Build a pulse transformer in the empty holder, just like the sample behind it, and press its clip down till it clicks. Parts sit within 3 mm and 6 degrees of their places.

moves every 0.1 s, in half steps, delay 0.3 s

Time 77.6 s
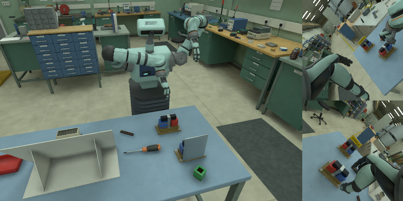C533 R517642483499600500524500403033t513508605i513571606m505536562e438582499 L562598526500600500476500597081t513510603i518411604m503410605e591563614

hold
hold
hold
hold
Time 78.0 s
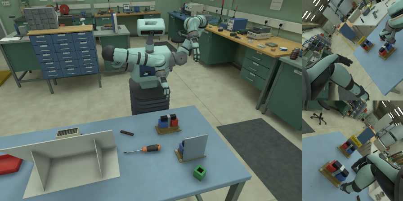C533 R517642483499600500524500403033t513508605i513571606m505536562e438582499 L562598526500600500476500597081t513510603i518411604m503410605e591563614

hold
hold
hold
hold
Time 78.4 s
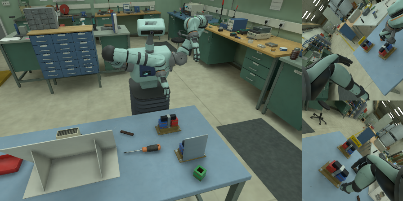C533 R517642482499600500524500403033t513508605i513571606m505536562e438582499 L562598526500600500476500597081t513510603i518411604m503410605e591563614

done
